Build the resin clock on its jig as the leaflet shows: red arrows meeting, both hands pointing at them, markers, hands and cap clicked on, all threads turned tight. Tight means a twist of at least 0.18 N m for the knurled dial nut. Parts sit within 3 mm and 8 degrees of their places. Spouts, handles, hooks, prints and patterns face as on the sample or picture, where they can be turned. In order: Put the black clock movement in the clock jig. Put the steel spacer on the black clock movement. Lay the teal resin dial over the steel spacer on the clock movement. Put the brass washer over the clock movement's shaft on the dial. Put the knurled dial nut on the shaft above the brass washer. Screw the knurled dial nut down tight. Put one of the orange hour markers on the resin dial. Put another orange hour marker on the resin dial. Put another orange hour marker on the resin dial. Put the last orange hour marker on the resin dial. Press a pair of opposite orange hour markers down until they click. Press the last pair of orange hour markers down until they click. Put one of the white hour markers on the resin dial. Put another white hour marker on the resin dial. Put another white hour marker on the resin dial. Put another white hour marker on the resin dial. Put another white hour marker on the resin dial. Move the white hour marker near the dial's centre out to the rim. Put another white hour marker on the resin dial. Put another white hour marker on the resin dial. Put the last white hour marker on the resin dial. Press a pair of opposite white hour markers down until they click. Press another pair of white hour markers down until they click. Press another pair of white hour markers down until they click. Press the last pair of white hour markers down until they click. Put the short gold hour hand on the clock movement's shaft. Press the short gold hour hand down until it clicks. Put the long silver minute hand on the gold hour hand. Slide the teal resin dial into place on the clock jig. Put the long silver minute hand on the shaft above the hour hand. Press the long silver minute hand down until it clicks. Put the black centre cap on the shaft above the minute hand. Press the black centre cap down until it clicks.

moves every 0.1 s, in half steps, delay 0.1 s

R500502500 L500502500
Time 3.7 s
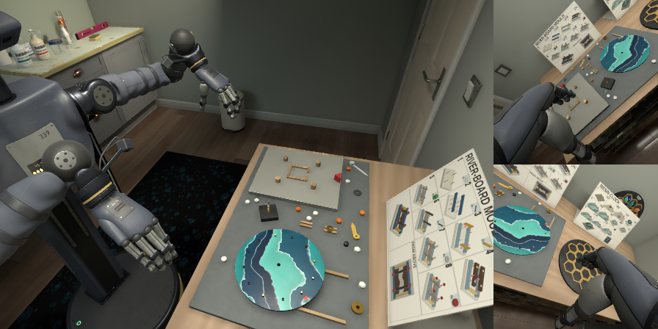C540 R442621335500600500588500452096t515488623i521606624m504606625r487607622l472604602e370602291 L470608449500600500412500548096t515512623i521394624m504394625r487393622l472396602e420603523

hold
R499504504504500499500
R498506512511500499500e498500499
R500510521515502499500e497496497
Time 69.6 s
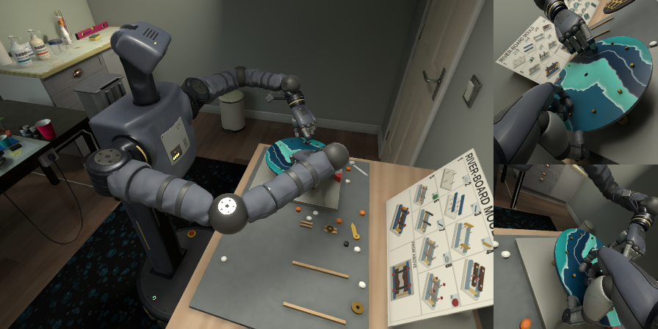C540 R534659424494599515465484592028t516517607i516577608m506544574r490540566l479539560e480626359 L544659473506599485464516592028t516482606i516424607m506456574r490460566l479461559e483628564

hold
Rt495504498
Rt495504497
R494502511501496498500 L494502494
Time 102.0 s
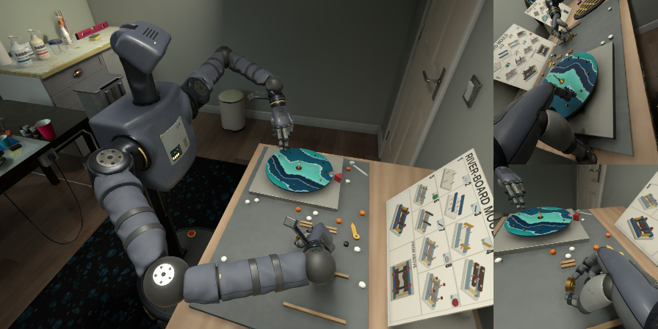C540 R529673372462577552577495564012t514528624i515566625m507544567r490541560l479540554e450635323 L524666485502600491479509597096t515512623i524395625m506394625r490460566l479461560e466609573

R483522494512500516500
R488516498
R492506499
R496500501500500500500
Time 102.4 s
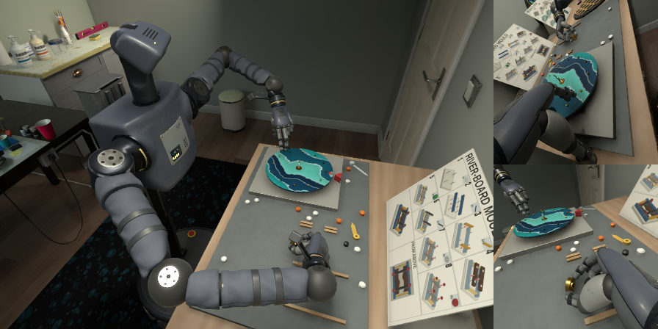C540 R526676371455568557577498564012t514528624i515566625m507544567r490541560l479540554e450638324 L524666485502600491479509597096t515512623i524395625m506394625r490460566l479461560e466609573

hold
hold
Rt500505499i501495499
hold
R497502501
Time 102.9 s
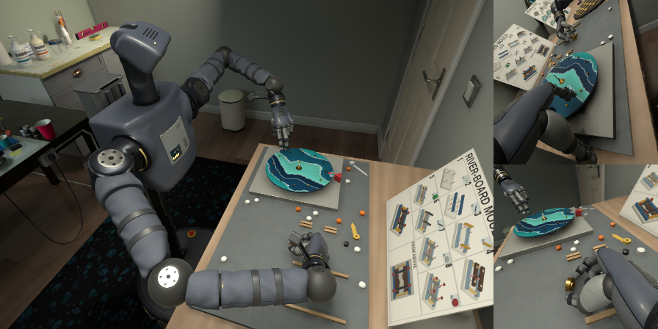C540 R526676371454568557577498564012t514528624i515566625m507544567r490541560l479540554e451638324 L524666485502600491479509597096t515512623i524395625m506394625r490460566l479461560e466609573

R496508501502500501500
R496510501503500503500t500502500i500497500
Rt501500500i499500500
Rt500498500i500501500
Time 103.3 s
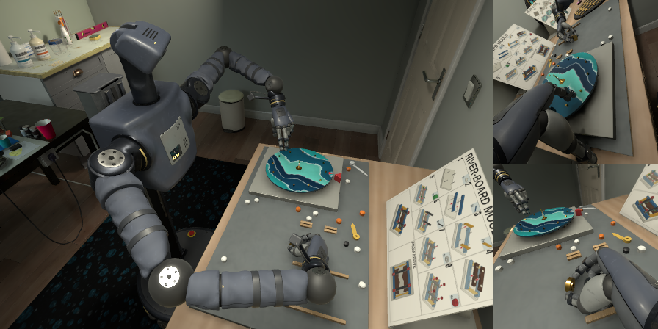C540 R526677371454567558577498564012t514528624i515567626m507544567r490541560l479540554e451638325 L524666485502600491479509597096t515512623i524395625m506394625r490460566l479461560e466609573

Rt499497500i500503500
Rt499496500i500504500
Rt500495500i500505500m500500502r500500502l500500501
Rt501496500i500503500m500500504l500499503
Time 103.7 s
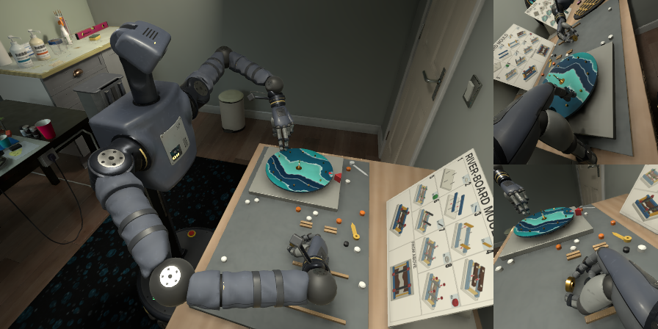C540 R526678371453567558577498564017t514525624i515570626m507544567r490541560l479540554e451638325 L524666485502600491479509597096t515512623i524395625m506394625r490460566l479461560e466609573

Rm500500505r500500503l500499504
Rm499500504l500499504
Rm499500503r500500502l500500502
Rr500500502l500500502
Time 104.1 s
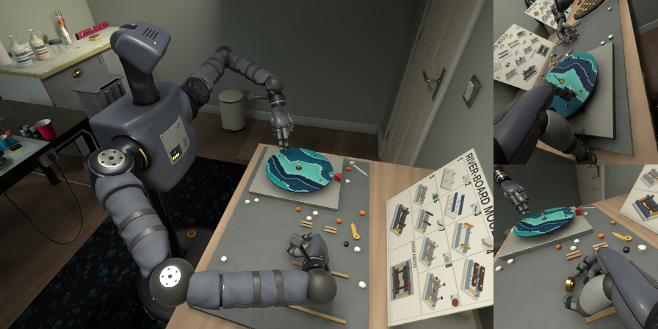C540 R526678371453567558577498564021t514521624i515573626m506543573r490541564l478539559e451638325 L524666485502600491479509597096t515512623i524395625m506394625r490460566l479461560e466609573

hold
Rm500500501
Rr500499501
R497500501497500497500
R495498503492500491500r500499501e504492499
R494498504486500485500
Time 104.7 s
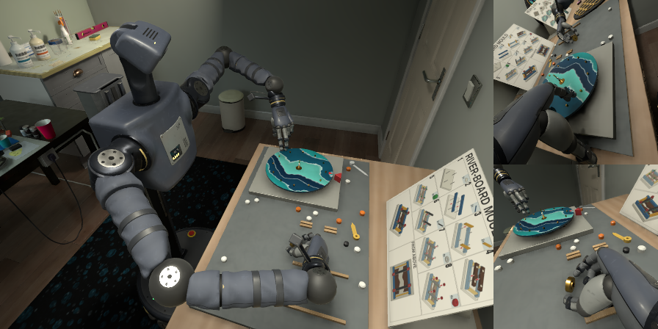C540 R526677371455570556577498564021t514521624i515573626m506543574r490540566l478539560e450638324 L524666485502600491479509597096t515512623i524395625m506394625r490460566l479461560e466609573

R492496504477500480500
R492496506474500477500
R492496506473500474500
R492498506473500474500e488476486
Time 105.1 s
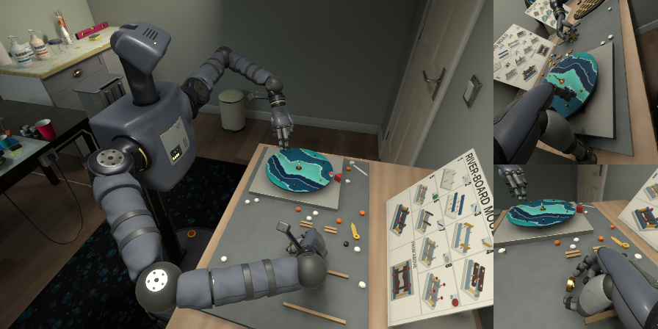C540 R526677371466583545576497565021t514521624i515573626m506543574r490540566l478539560e446635320 L524666485502600491479509597096t515512623i524395625m506394625r490460566l479461560e466609573

R494496506472500476500
R494498506472500476500
R491498508472500476500
R491498508472500476500
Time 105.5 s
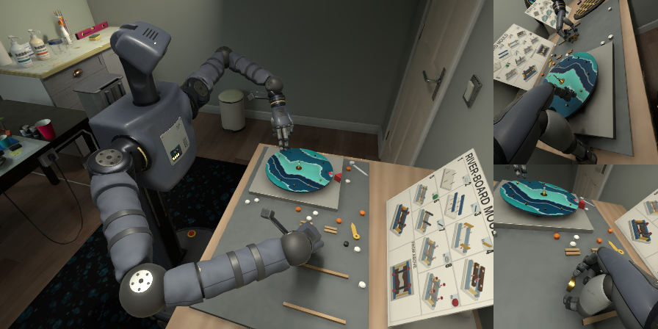C540 R525677372482595526576497565021t514521624i515573626m506543574r490540566l478539560e442629316 L524666485502600491479509597096t515512623i524395625m506394625r490460566l479461560e466609573

R492500506473500474500
R492500506473500474500
R491502508472500476500
R491500508472500476500
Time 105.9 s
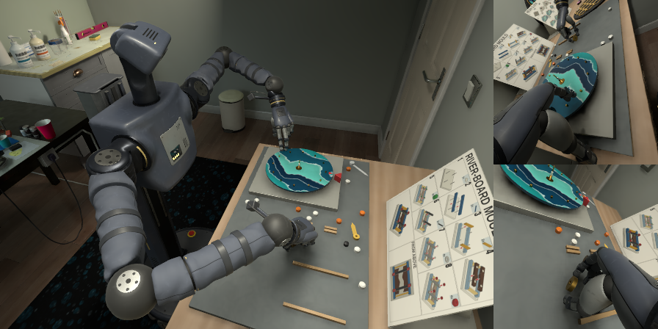C540 R525677372502600503575497566021t514521624i515573626m506543574r490540566l478539560e437624314 L524666485502600491479509597096t515512623i524395625m506394625r490460566l479461560e466609573

R491502508473500474500
R492502506473500474500e504488501
R494502506472500476500e508492502
R494504506472500476500
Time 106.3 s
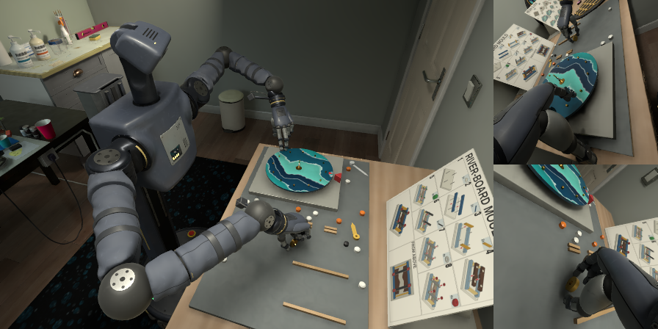C540 R524677373519597483575497567021t514521624i515573626m506543574r490540566l478539560e436622313 L524666485502600491479509597096t515512623i524395625m506394625r490460566l479461560e466609573

R491506508472500476500
R492504506473500474500
R494504506473500474500
R494504506471500474500
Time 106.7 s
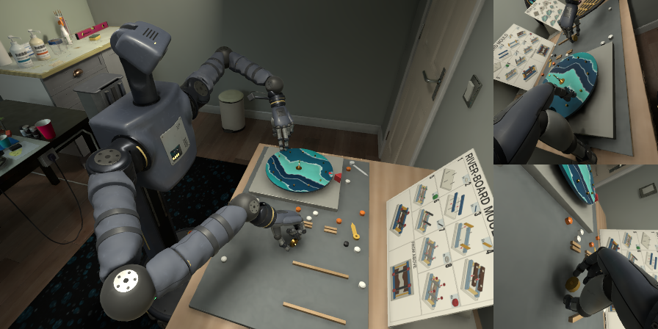C540 R524677373534588467574497567021t514521624i515573626m506543574r490540566l478539560e436624313 L524666485502600491479509597096t515512623i524395625m506394625r490460566l479461560e466609573

R494506506470500476500
R494506506475500479500
R494504504480500483500
R497502503487498487500
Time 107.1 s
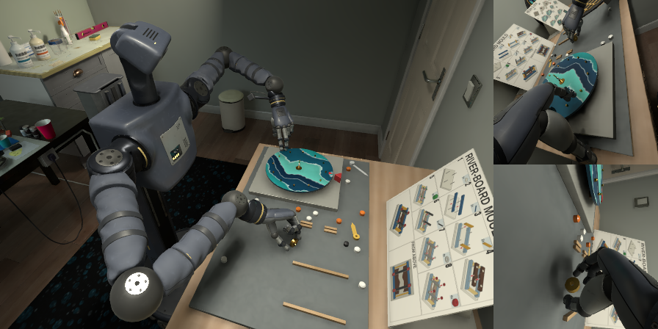C540 R523678374547573451574498567021t514521624i515573626m506543574r490540566l478539560e438629315 L524666485502600491479509597096t515512623i524395625m506394625r490460566l479461560e466609573

R497502501
hold
hold
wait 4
R498502499
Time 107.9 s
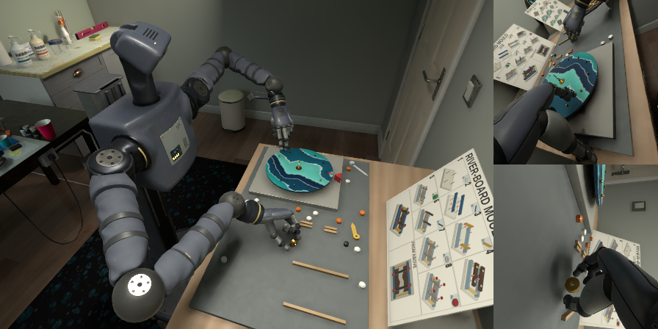C540 R523678374550569449573497568021t514521624i515573626m506543574r490540566l478539560e438631315 L524666485502600491479509597096t515512623i524395625m506394625r490460566l479461560e466609573

hold
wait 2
R501500503500506500500t501505500i500494500
R501498504500508500500
R501500504500506500500i500494500
